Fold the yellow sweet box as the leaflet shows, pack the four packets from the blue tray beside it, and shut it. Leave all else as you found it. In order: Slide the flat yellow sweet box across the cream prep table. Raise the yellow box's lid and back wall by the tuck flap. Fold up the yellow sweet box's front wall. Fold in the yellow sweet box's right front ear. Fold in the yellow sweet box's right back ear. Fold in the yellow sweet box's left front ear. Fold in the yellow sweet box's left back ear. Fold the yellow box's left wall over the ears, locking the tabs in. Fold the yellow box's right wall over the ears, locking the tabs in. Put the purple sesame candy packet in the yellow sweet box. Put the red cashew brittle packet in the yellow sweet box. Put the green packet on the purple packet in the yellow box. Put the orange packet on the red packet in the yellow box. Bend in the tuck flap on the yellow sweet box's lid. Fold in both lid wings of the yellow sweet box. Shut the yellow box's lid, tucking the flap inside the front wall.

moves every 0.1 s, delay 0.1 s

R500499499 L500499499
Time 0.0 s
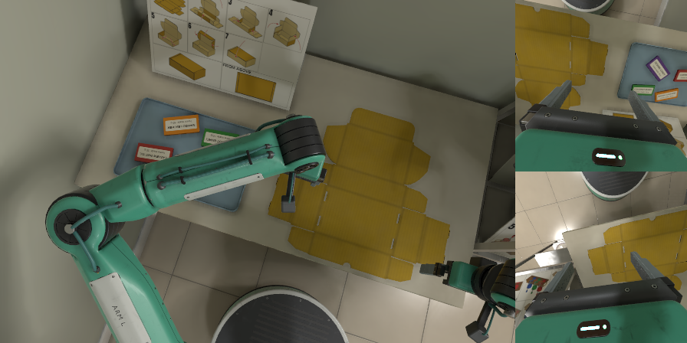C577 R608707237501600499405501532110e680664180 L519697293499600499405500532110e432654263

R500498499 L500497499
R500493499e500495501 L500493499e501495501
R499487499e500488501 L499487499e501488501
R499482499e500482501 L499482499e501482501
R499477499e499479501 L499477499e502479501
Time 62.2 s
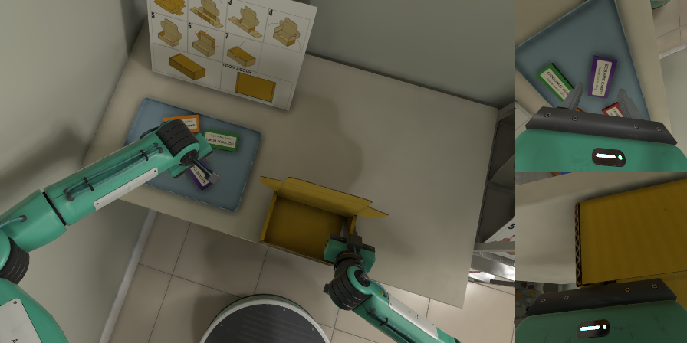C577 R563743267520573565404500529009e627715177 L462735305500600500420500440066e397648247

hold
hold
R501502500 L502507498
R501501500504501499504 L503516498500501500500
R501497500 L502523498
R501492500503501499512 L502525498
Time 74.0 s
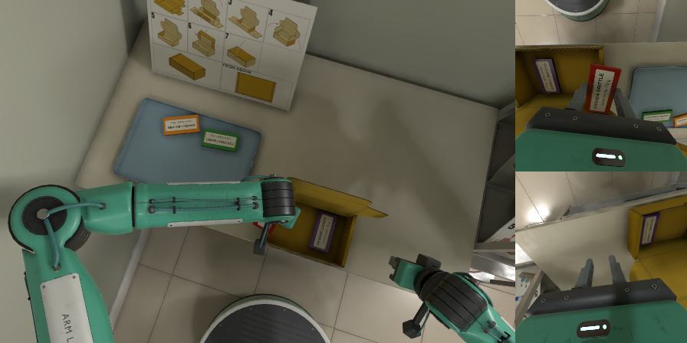C577 R584716245498597526405490529030e650697172 L515726273499600500411499545051e426645262

L517504494500490499500
L504507498
L499506499500499500500
hold
hold
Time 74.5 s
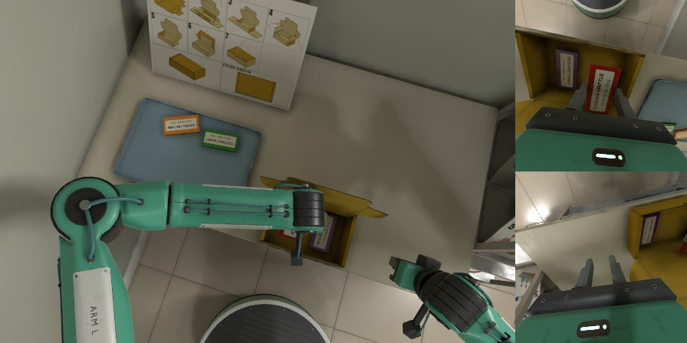C577 R584716244498597526405490529030e650697172 L525729270500600500404500529051e436648265

hold
hold
hold
L498499500
hold
hold
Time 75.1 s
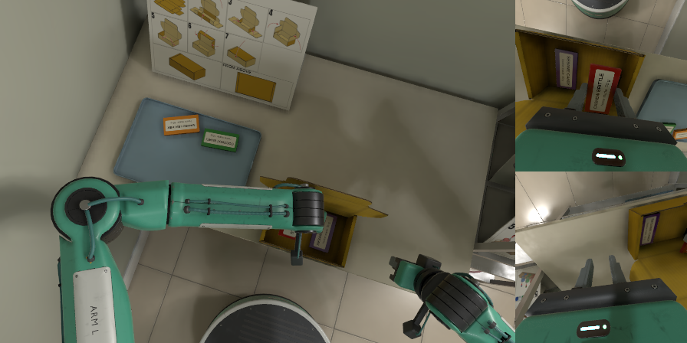C577 R584716244498597526405490529030e650697172 L525729270500600500404500529051e436647265

L499499499
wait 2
L500509500
L501520501
L502530502
L502535503500501499500e508518500
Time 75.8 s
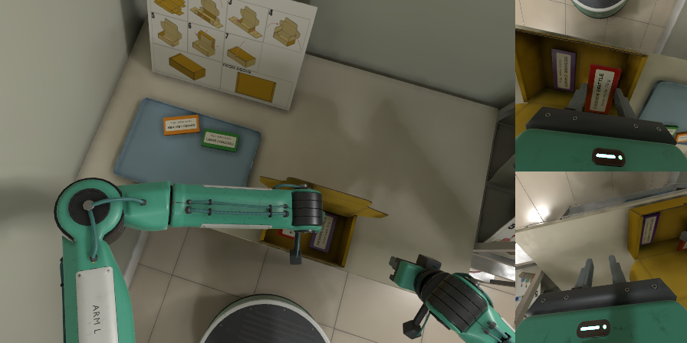C577 R584716244498597526405490529030e650697172 L525735271499600500404500529051e437652265

L501530501e508514500
L500520500
L500511499
L500505499500500500510
L500501499500500500503
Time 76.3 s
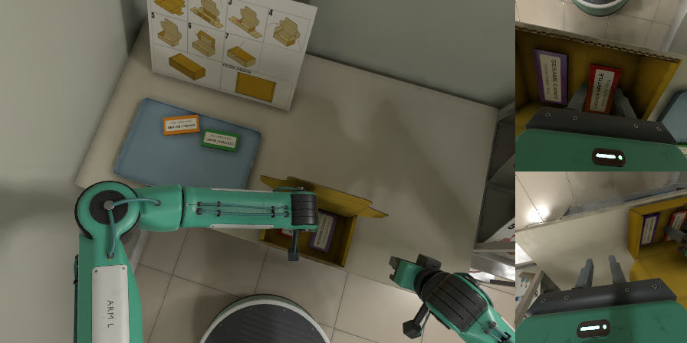C577 R584716244498597526405490529030e650697172 L526747271500600500405500530052e440657265

L499500499
L499499499501500500509
hold
hold
hold
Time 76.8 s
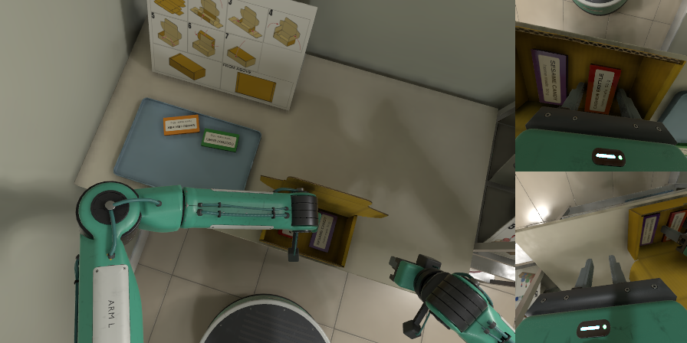C577 R584716244498597526405490529030e650697172 L526747271500600500405500530063e440657264

L500493499
L499483499
L499463499
L498447499500501500500e492473501
L493455501500507500500e491474500
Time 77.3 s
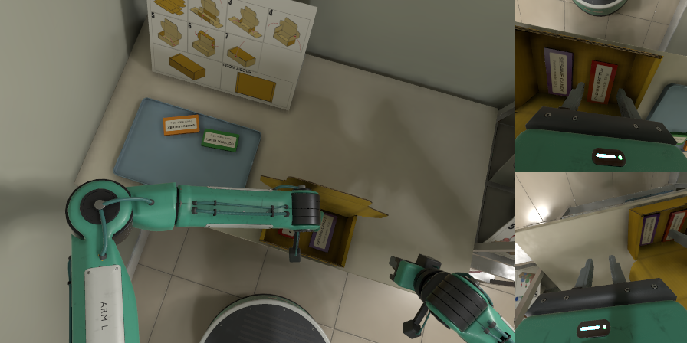C577 R584716244498597526405490529030e650697172 L525733271500600501405500531063e437650265

L484476504500515500500
L463491510499523500500
L442497516500528501500
L429500519500530501500e444495478
L427500520500530500500e446494474
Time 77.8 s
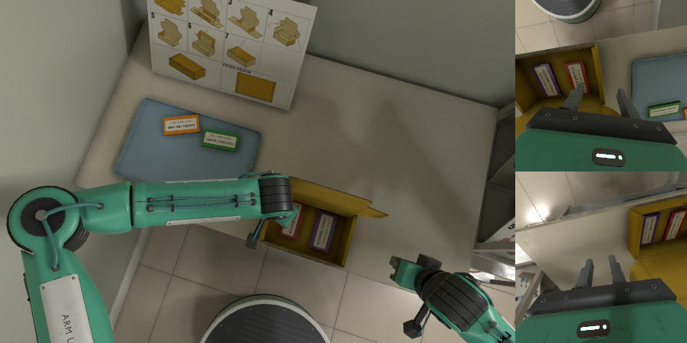C577 R584715245498597526405490529030e650698173 L502727278500600500427500568063e415644258

L438499521500530500500e456496476
L452500524501530501500e472499483
L468502543501529501500e493500496
L480503562500528501500e513502508
L489504574500528501500e528506517
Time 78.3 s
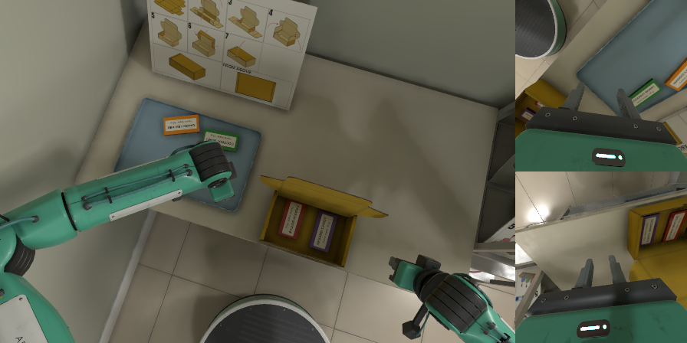C577 R584715244498597526405490529030e650697172 L478728299501600499474501597063e404644251

L494506575501528501500e538510521
L498508561501528500500e539512520
L501510541501525500500
L501511519502515500500
L502510505
